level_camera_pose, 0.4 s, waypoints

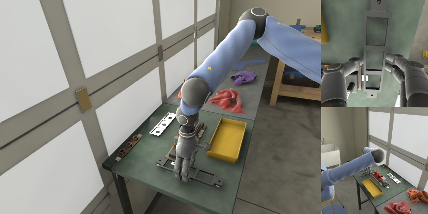R 55 640 567, -1 100 -2, -48 -2 -88, 53, tips 0 -38 176, 15 37 178, -15 37 178. Base. Camera 1465, -4 51 86, 100 9 0
R514660392499600498452498412053t500500500i500500500m500500500 B500500500

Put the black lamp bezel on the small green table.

R514660392499600498452498412056t500497500i500502500m500502500
